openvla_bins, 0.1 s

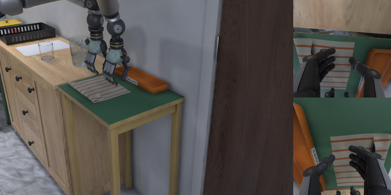R -127 -81 1393, 0 90 44, -78 27 -56, 37, tips 0 -28 145, 23 26 147, 0 26 147, -23 26 147. L -228 -138 1506, 1 90 44, 79 -28 55, 36, tips 0 28 145, 23 -26 146, 0 -26 146, -23 -26 146. Base. Camera 589, 0 -90 -44

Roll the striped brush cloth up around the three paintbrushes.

129 130 129 128 128 128 74 128 128 128 128 128 128 128 128 128 128 128 128 129 131 129 128 128 128 73 128 128 128 128 128 128 128 128 128 128 128 128 128 128 128
